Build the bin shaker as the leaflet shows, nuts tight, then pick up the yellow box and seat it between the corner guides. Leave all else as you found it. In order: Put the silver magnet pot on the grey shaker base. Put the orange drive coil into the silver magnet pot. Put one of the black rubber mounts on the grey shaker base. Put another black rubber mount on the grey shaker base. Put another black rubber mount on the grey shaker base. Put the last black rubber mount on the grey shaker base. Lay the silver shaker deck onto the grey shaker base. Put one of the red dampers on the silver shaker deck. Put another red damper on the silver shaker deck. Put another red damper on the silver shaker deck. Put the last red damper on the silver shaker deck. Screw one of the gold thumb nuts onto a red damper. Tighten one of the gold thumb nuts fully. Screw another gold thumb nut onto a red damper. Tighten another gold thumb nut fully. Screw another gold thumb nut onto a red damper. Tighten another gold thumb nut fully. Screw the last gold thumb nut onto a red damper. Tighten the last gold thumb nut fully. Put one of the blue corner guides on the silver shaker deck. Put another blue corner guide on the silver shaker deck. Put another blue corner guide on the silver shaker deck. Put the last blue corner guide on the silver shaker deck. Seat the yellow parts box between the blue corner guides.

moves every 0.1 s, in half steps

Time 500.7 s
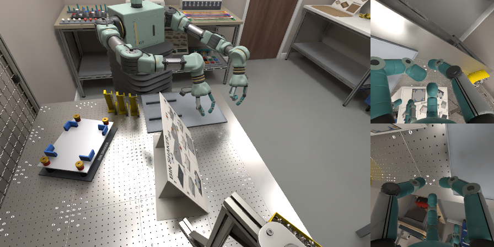C544 R532661443527590465551517584029t500478647i519512647m481512647e446602454 L577661464509590457598483486009t500500646i516490609m484490608e551620557

Rt500526499i497500505m502498505
Rt500545490i495500507m504497508
Rt500546484i498503507m500499507
Rt500530485i494500503m504497502
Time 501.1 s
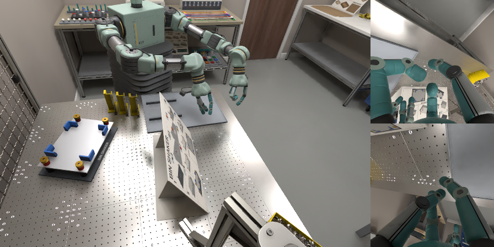C544 R532661443527590465551517584030t500525637i518514656m481511656e446602454 L577661464509590457598483486009t500500646i516490608m484490608e551620557

Rm504497500
Rt500502498i496498499
Rt500496503i497497497m504498497
Rt500484511i497495485m505497486
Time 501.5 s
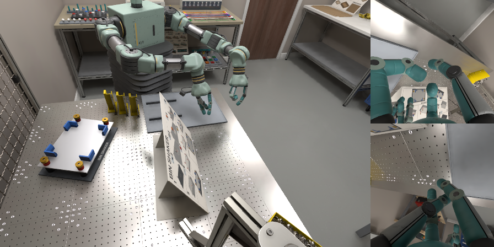C544 R532661443527590465551517584026t500530633i512512654m486507655e446602454 L577661464509590457598483486009t500500646i516490608m484490608e551620557

Rt500478512i501496468m502499468
Rt500474512i504499460m495504460
Rt500484506i507504471m492506469
Rt500487506i503504481
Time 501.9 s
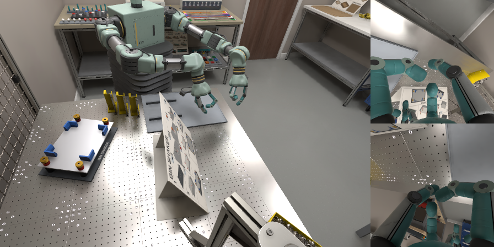C544 R532661443527590465551517584009t500505646i514508613m485508612e446602454 L577661464509590457598483486009t500500646i516490608m484490608e551620557

Rt500493502i504503497m497503497
Ri502501497m499501498
Rt500497501
Rt500499500m500500498 B500503499
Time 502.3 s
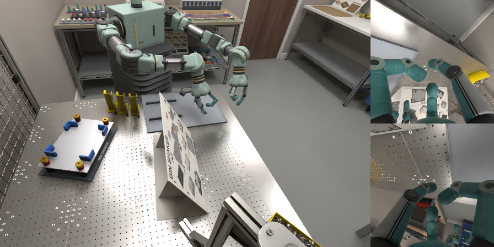C544 R532661443527590465551517584009t500500647i516509609m484510609e446602454 L577661464509590457598483486009t500500646i516490608m484490608e551620557

B501508496
B503515493
B504521490
B505528487
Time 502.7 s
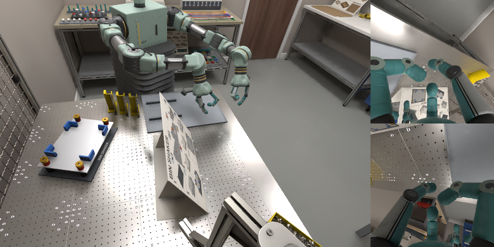C544 R534661445527590465553517583009t500500647i516509608m484510608e448602456 L580661464508590457597483484009t500500646i516490608m484490608e556620558

B506533485
B507539482
B508544480
B509549477
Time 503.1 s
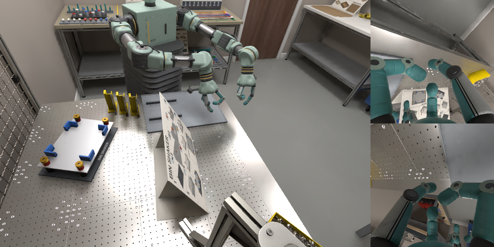C544 R540661448525590463557517581009t500500647i516509608m484510608e455602464 L587661466506590456596483479009t500500646i516490608m484490608e568620560

B510553475
L501498504 B510558473
B511562471
B512565470
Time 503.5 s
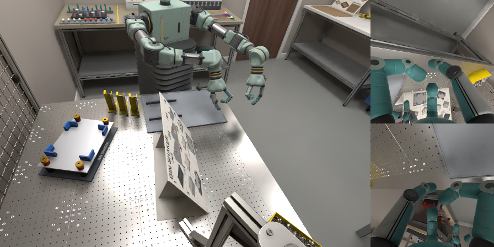C544 R552661453522590461564517575009t500500647i516509608m484510608e467602475 L600660467502590456594483471009t500500646i516490608m484490608e587620562

B513568469
B514570468
B514572466
B514573465
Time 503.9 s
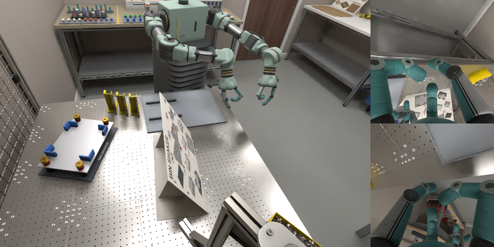C544 R566661458518590459571517569009t500500647i516509608m484510608e483602488 L615661467498590456591483462009t500500646i516490608m484490608e610620563

B514574465
B515574466
B514574466
B514573466
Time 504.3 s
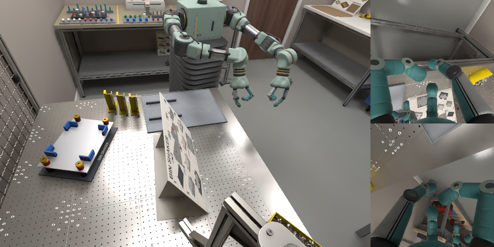C544 R578661461514590458576517562009t500500647i516509608m484510608e501602499 L628661465494590456587483454009t500500646i516490608m484490608e635620561

B514572466
B514570467
B513568469
B512565470
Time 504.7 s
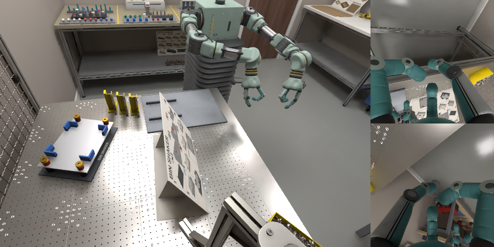C544 R594661463509590457583517554009t500500647i516509608m484510608e519602508 L644661462489590457582483445009t500500646i516490608m484490608e658620557

B511561471
B511557473
B510553476
B509549478
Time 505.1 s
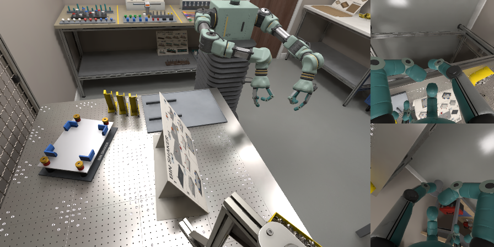C544 R605661463506590456586517547009t500500647i516509608m484510608e534602514 L655661458486590458577483439009t500500646i516490608m484490608e677619552

B508543480
R496498503 B507538482
B505532485
B504527487
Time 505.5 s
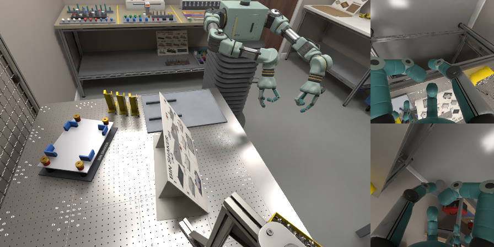C544 R613661463504590456589517543009t500500647i516509608m484510608e545602518 L662661456484590459574483435009t500500646i516490608m484490608e690619548

B503521490
B503515493
B502508497
B501503499
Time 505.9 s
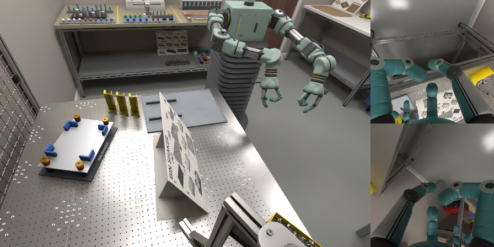C544 R615661463503590456589517541009t500500647i516509608m484510608e549602519 L665661455483590459573483434009t500500646i516490608m484490608e695619546

B503501498
B507502496
B511505494
B514507493
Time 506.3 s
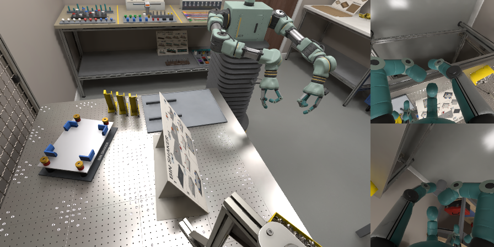C544 R614661461503590456590517540009t500500647i516509608m484510608e550602517 L663660452483590459572483433009t500500646i516490608m484490608e695620543

B518509491
B523511489
B527513487
B530514485
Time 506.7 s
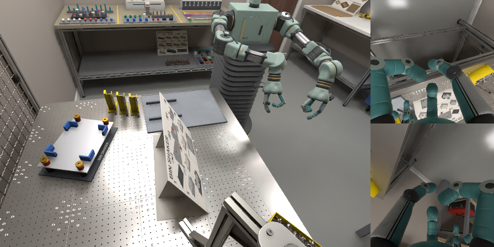C544 R615661450501590456591517537009t500500647i516509608m484510608e552602511 L664661440482590460570483431009t500500646i516490608m484490608e698620532

B532515483
B536517482
B539518480
B542519479
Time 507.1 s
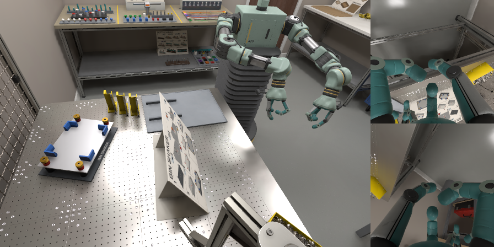C544 R615661438499590456593517533009t500500647i516509608m484510608e555602500 L663660426480590460567483427009t500500646i516490608m484490608e702620513

B544521478
B547522477
B549523475
B551524474
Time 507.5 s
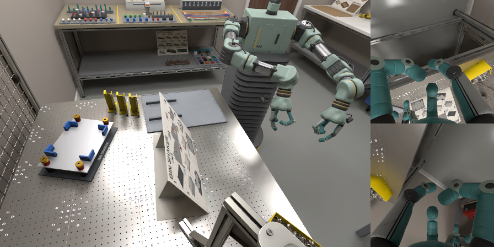C544 R614661417496590456595517526009t500500647i516509608m484510608e558602486 L661661401477590462561483422009t500500646i516490608m484490608e706620489

B553524473
B554525473
B555525473
B556526472
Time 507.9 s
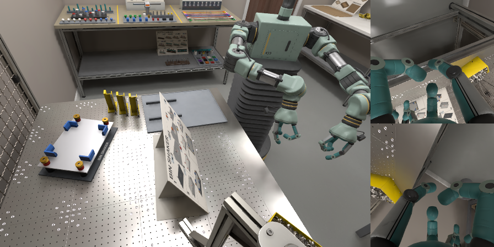C544 R610661396492590456597517518009t500500647i516509608m484510608e561602469 L656661376474590464554483418009t500500646i516490608m484490608e708620461

B557526472
B557526471
B557526471
B556526472
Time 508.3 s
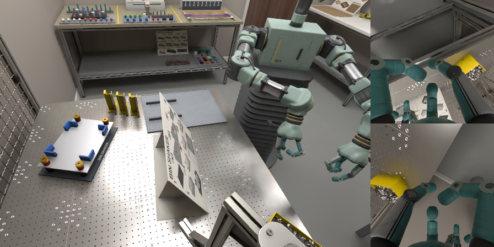C544 R605661375489590457598517510009t500500647i516509608m484510608e562602452 L649661351471590467547483413009t500500646i516490608m484490608e708620431

B556526472
B555525472
B554524473
B552524474
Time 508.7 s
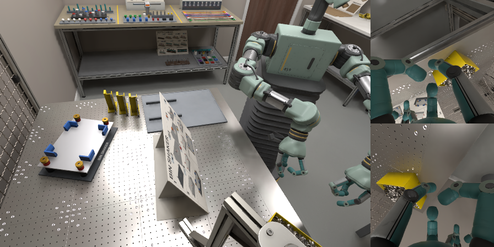C544 R599661354485590458598517502009t500500647i516509608m484510608e561602434 L641661327468590469540483410009t500500646i516490608m484490608e705620402

B551524475
B549523475
B547521477
B544520478
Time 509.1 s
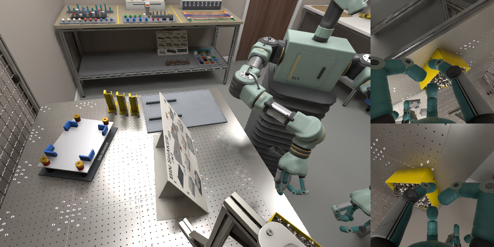C544 R592661336482590460598517495009t500500647i516509608m484510608e560602419 L632661306466590471534483407009t500500646i516490608m484490608e701620376

B541519479
B538518480
B535517482
B532515484
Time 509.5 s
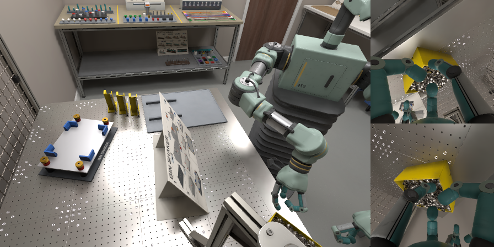C544 R585661323480590461598517489009t500500647i516509608m484510608e558602407 L623661291465590473529483406009t500500646i516490608m484490608e697620356

B529514486
B526512488
B522510489
B518508491
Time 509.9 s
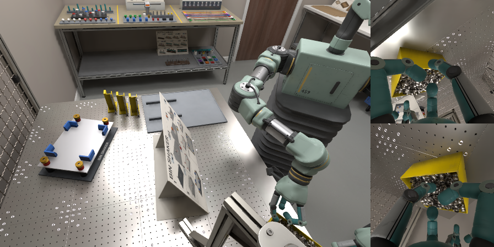C544 R580661315479590461598517486009t500500647i516509608m484510608e556602399 L617661281464590475525483405009t500500646i516490608m484490608e693620342

B514507493
B510505495
B506503496
hold
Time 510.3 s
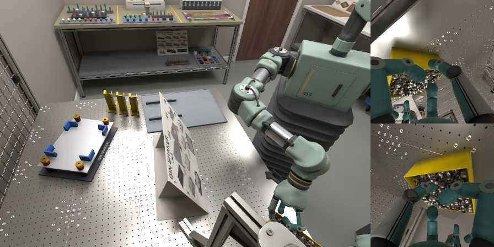C544 R578661312478590462597517485009t500500647i516509608m484510608e555602395 L615661278463590475524483404009t500500646i516490608m484490608e691620337

hold
hold
hold
hold
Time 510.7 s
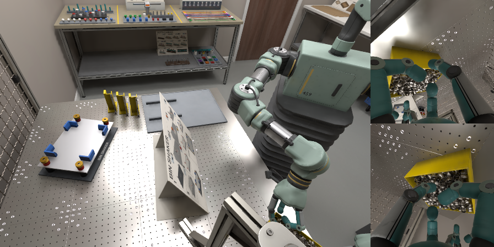C544 R578661312478590461597517485009t500500647i516509608m484510608e555602395 L615660278463590475524483404009t500500646i516490608m484490608e691620337

hold
hold
hold
R483496507500502500500 L483496507500502500500
R467494510 L465496509
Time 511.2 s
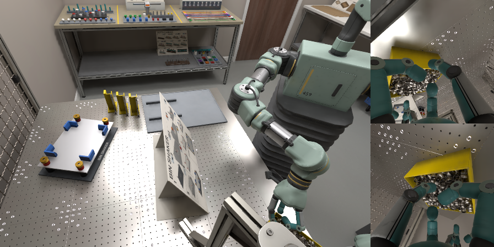C544 R578661312478590462597517485009t500500647i516509608m484510608e555602396 L614661278463590475524483404009t500500646i516490608m484490608e690619337

R456494513498504500500 L449496512500504500500
R458494512498504500500 L451496511498504498500e447480508
R471496510 L467496508e460482506
Le476486503
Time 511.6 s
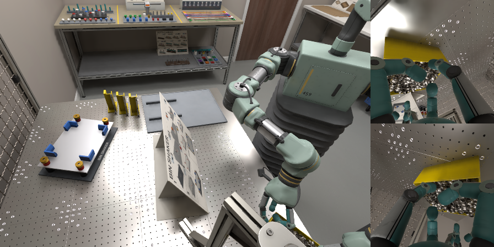C544 R572661314477589462597517483009t500500647i516509608m484510608e551602398 L607661279463590476522483404009t500500646i516490608m484490608e683617338

hold
R502496502 L503498504
hold
hold
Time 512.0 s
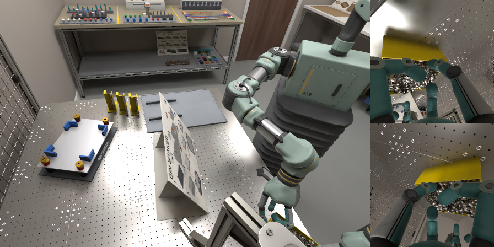C544 R571660314477589462597517482009t500500647i516509608m484510608e551602399 L606661279463590475521482404009t500500646i516490608m484490608e683616338

hold
R494514501 L496514503
R489532498 L493532503
R489548498 L493546503
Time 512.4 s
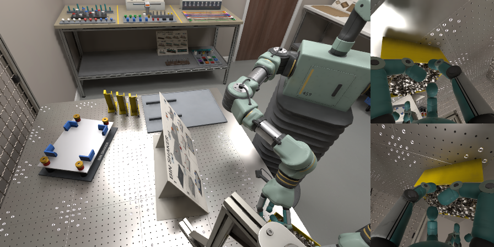C544 R570662314477589462597517482009t500500647i516509608m484510608e551604399 L606663279463590475521482404009t500500646i516490608m484490608e682617338

R494552499 L494550503500500502500
R498544502500500498500 L500542502
R502532502 L501532504
R509518496 L494516511500498500500
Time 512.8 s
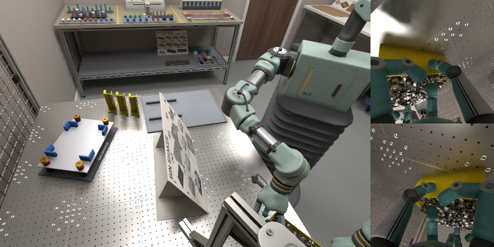C544 R569671313478590462597517482009t500500647i516509608m484510608e551609399 L605671279463590476521483404009t500500646i516490608m484490608e681622340

R518506488 L487506519
R528500484 L481500528
R531496484 L482496532
R532496486 L482494532
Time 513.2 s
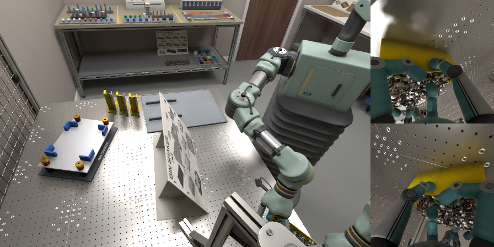C544 R572672311477590462597517482012t500496648i516509608m484510608e554610397 L603672283464590475523482404012t500504648i516491608m484490608e680623340

R531494484 L480496532t500497499
Ri500501500 L479496527
hold
R520494488
Rt500510496 L479496520
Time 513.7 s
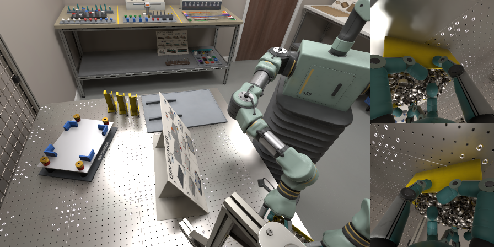C544 R574671310477590463597517481015t500491651i518506608m484510608e556610395 L602671284464590474523482404015t500509651i518494608m484490608e681623340

R520492488t500512495 L479494520t500489495
R520488490t500513494 L479490520t500488494i499496500
R520484490t500514493i499504501 L481486520t500487494
R520478490t500516492i499505501 L482480522t500485493i499495500
R519470492t500517492i499506500 L480472522t500484492
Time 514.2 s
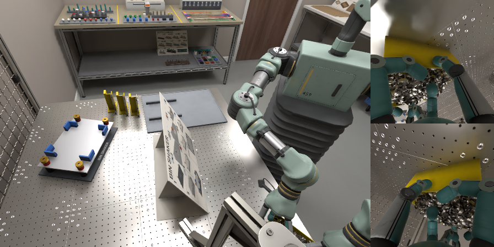C544 R574671310477590463597517482015t500491651i518506609m484510608e556609395 L602671283465590474523482404016t500510651i518493608m484490608e681623340

R519462492t500518491i498506500 L480464522t500483491i498495500
R521460494t500519490 L480462522t500481490i498495500
Rt500521489i497506500 Lt500479489i498494500
Rt500522488i498502500 Lt500476487i499499500
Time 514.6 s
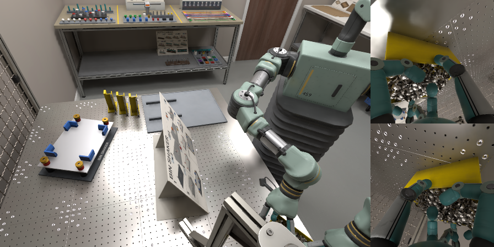C544 R574669310477590463597517481016t500490651i516511609m484510608e556607395 L602668284465590475523482404018t500513652i516489608m484490608e681621339

Ri500498500 Lt500474486i500502500
Rt500524486i501497500
Rt500525486 Lt500472485i501502500
Rt500526485 L482484522501506504500t500472484
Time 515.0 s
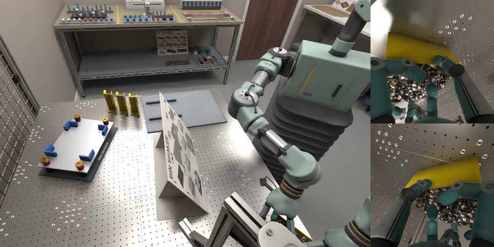C544 R574668310477590464597517481016t500490651i516510608m484510608e556607395 L602668284465590474524482405017t500511652i516490608m484490608e681621339

Rt500527484 Lt500471483
R516476497496492501500t500527484 L479476529501504504500t500471482
R509462504496488499500t500528483 L475462539501500504500t500470481
R503440514496484499500t500529482 L471440552501496504500t500469480e493474497
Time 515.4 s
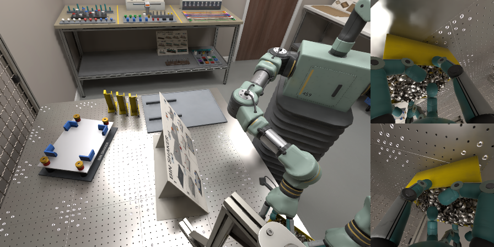C544 R573667310477590464597518482015t500491651i517510608m484510608e555606395 L602667284466590474525482405015t500508651i517490608m484490608e682621339

R498416521496480499500t500530481 L467416563501492504500t500469479e495458495
R498394523496478499500t500531480 L467398570501488504500t500469478e491446494
R498382523496476499500t500531479 L465386570501488506500t500469477e487436494
R500378520496476499500t500532478 L466382568503488506500t500470477e479422496
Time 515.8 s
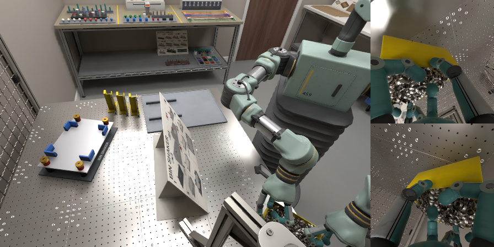C544 R569655315480590462598518490015t500492651i517510608m484510608e548599401 L601655291468590470533481408012t500504649i517490608m484490608e684613337

R501378518496476499500t500533477 L466380568503490506500t500470476e475416499
R503378518496478499500t500533476e492458510 L466378568503490504500e468418504
R504378520495478497500e486442523 L465380570501490504500t500471476
R505380524495476497500t500533475e488436525 L463382572501488504500
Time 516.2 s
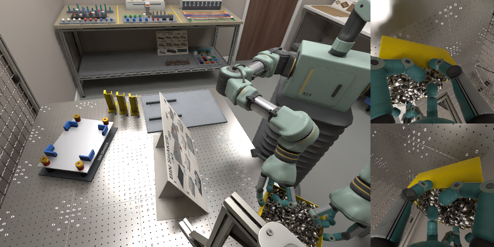C544 R565638319483590461598518499014t500493650i517510608m484510608e543590406 L599638297471590468542482411010t500501647i517490608m484490608e683600337

R503382526495474497500t500533474e487432529 L462386577501488504500
R505396526496474499500t500533474 L462400577501488504500
R508422523496476499500 L463424572501492504500
R515446515496480499500 L465448560501494504500t500472477
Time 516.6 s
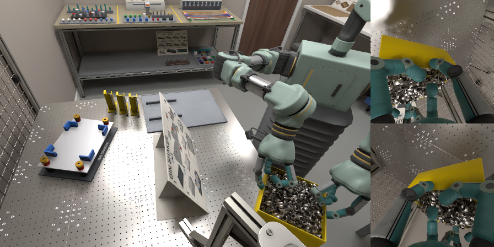C544 R560624324487590459598518509012t500495649i517510608m484510608e540580413 L597623306474590465551482416011t500502648i517490608m484490608e679589338

R524466508t500531475 Lt500471478
Lt500471478
L478484525t500471478
Rt500530476 Lt500471478i500500501
